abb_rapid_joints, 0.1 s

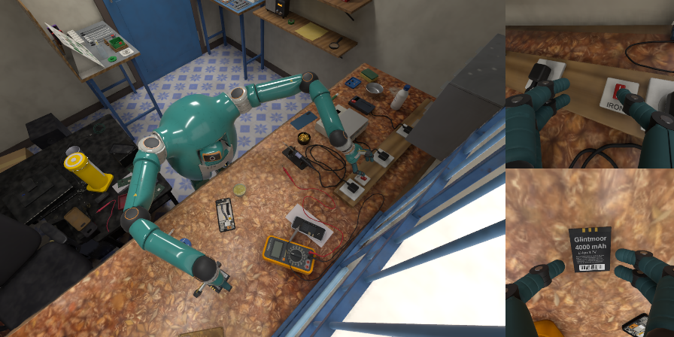R joints 97 60 -78 64 -81 90 7, 592 -311 44, 0 0 -100, -95 -31 0, 60, tips 0 -39 138, 12 38 139, -12 38 139. L joints 106 81 -102 87 -119 61 -34, 634 505 91, 55 47 -70, 34 -88 -32, 60, tips 0 44 146, 12 -33 147, -12 -33 147. Torso joints 470. Base. Camera 803 -258 1054, -43 31 -85, 62 78 -4
T_ROB_R: MoveAbsJ [97.5,59.6,-78.3,64.0,-81.0,90.0,7.2], vmax, fine, tool0;
T_ROB_R: g_MoveTo 60.5;
T_ROB_R: Set_thumb [0.0,-39.3,138.0];
T_ROB_R: Set_index [11.5,38.4,139.4];
T_ROB_R: Set_middle [-11.5,38.2,139.0];
T_ROB_L: MoveAbsJ [106.4,80.6,-102.5,87.1,-119.3,61.3,-33.7], vmax, fine, tool0;
T_ROB_L: g_MoveTo 59.6;
T_ROB_L: Set_thumb [0.0,43.6,146.3];
T_ROB_L: Set_index [11.5,-33.0,146.8];
T_ROB_L: Set_middle [-11.5,-33.2,146.9];
Set_torso [469.5];
Set_base [0.0,0.0,0.0];

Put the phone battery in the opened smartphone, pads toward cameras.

T_ROB_R: MoveAbsJ [95.2,58.8,-78.9,64.0,-81.8,87.5,7.2], vmax, fine, tool0;
T_ROB_R: g_MoveTo 60.3;
T_ROB_R: Set_thumb [0.0,-39.4,138.0];
T_ROB_R: Set_middle [-11.5,38.5,139.1];
T_ROB_L: MoveAbsJ [110.2,83.3,-100.7,88.2,-113.6,66.2,-38.8], vmax, fine, tool0;
T_ROB_L: g_MoveTo 52.6;
T_ROB_L: Set_thumb [0.0,35.3,145.8];
T_ROB_L: Set_index [11.5,-33.1,146.7];
T_ROB_L: Set_middle [-11.5,-33.6,146.8];
Set_base [0.1,0.0,0.0];
